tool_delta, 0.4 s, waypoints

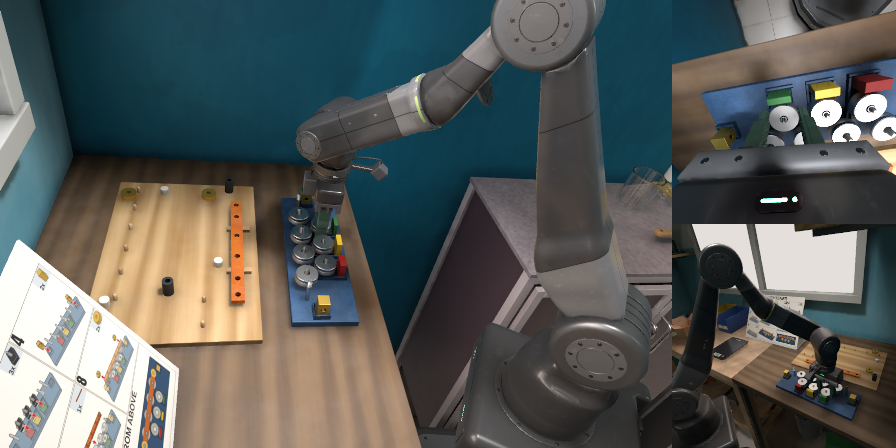R 73 616 722, 0 100 0, 5 0 -100, 39. Base. Camera 1509, 11 64 76, 99 -17 0

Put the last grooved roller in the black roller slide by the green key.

R500500498500500500515 B500500500
